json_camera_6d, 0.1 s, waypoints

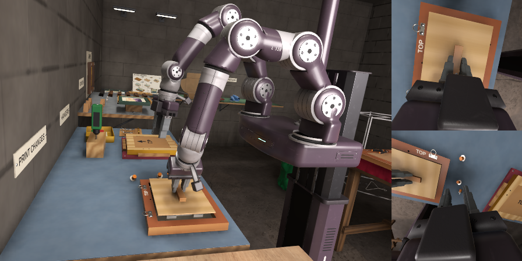R -131 9 994, -23 95 19, -68 -30 67, 31. L -53 176 872, -22 70 68, 96 3 27, 19. Base. Camera 1310, 10 -97 -22
{"right": {"position": [-0.131, 0.009, 0.994], "rotation": [-0.695, -0.027, -0.719, -0.681, -0.296, 0.669], "gripper": 0.031}, "left": {"position": [-0.053, 0.176, 0.872], "rotation": [-0.166, -0.712, 0.682, 0.962, 0.035, 0.271], "gripper": 0.019}, "base": [0.000, 0.000, 0.000]}

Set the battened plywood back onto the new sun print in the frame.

{"right": {"position": [-0.132, 0.009, 0.995], "rotation": [-0.695, -0.027, -0.719, -0.681, -0.296, 0.669], "gripper": 0.031}, "left": {"position": [-0.054, 0.191, 0.875], "rotation": [-0.177, -0.713, 0.678, 0.958, 0.033, 0.285], "gripper": 0.000}, "base": [0.000, 0.000, 0.000]}
